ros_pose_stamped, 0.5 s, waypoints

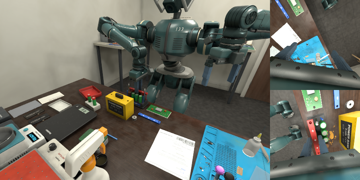R 404 -34 82, 0 0 -100, 100 -1 0, 22. L 401 323 231, 0 -1 -100, -76 65 -1, 110. Base. Camera 950 316 436, -72 -49 -48, -57 82 0
right_pose: {position: {x: 0.4042, y: -0.0343, z: 0.0823}, orientation: {x: 0.709, y: 0.705, z: -0.002, w: 0.002}}
right_gripper: {position: 0.0219}
left_pose: {position: {x: 0.4013, y: 0.3232, z: 0.2307}, orientation: {x: -0.416, y: 0.909, z: -0.003, w: 0.000}}
left_gripper: {position: 0.1100}
base: {forward: 0.0000, left: 0.0000, turn_left: 0.000}

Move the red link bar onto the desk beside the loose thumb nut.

right_gripper: {position: 0.0079}
left_pose: {position: {x: 0.4012, y: 0.3233, z: 0.2310}, orientation: {x: -0.416, y: 0.909, z: -0.003, w: 0.000}}
base: {forward: 0.0001, left: 0.0000, turn_left: 0.000}
